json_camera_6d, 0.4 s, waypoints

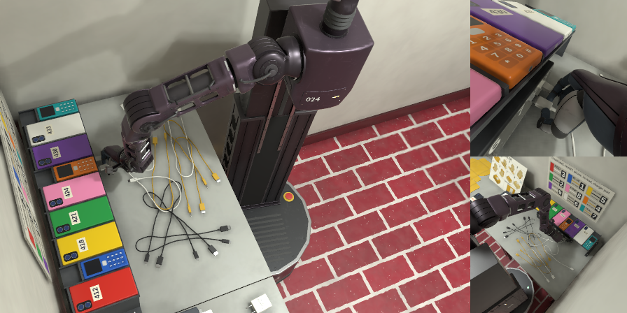R -405 33 1613, -46 58 67, -45 -81 39, 6, tips 15 25 90, 16 50 92, 6 38 53, -8 36 47, -18 35 43. Base. Camera 1450, 12 -52 -84
{"arm": {"position": [-0.405, 0.033, 1.613], "rotation": [-0.768, 0.123, -0.628, -0.446, -0.806, 0.388], "gripper": 0.006, "thumb": [0.015, 0.025, 0.090], "index": [0.016, 0.050, 0.092], "middle": [0.006, 0.038, 0.053], "ring": [-0.008, 0.036, 0.047], "little": [-0.018, 0.035, 0.043]}, "base": [0.000, 0.000, 0.000]}

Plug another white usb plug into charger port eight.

{"arm": {"position": [-0.413, 0.036, 1.610], "rotation": [-0.780, 0.095, -0.619, -0.416, -0.817, 0.399], "gripper": 0.000, "thumb": [0.018, 0.046, 0.079], "index": [0.019, 0.032, 0.081], "middle": [0.006, 0.038, 0.053], "ring": [-0.009, 0.035, 0.048], "little": [-0.018, 0.035, 0.043]}, "base": [0.000, 0.000, 0.000]}
